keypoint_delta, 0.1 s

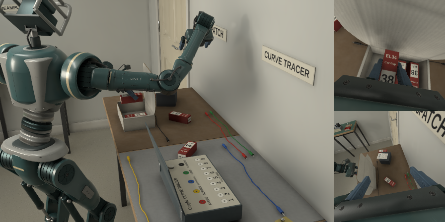R 112 379 1682, -18 64 75, 97 -1 23, 110. L -189 663 1816, 62 77 17, 26 0 -96, 37. Base. Camera 785, -1 38 92, 100 3 0

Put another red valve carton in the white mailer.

R500500500 L502515501499500503501500494 B500500500
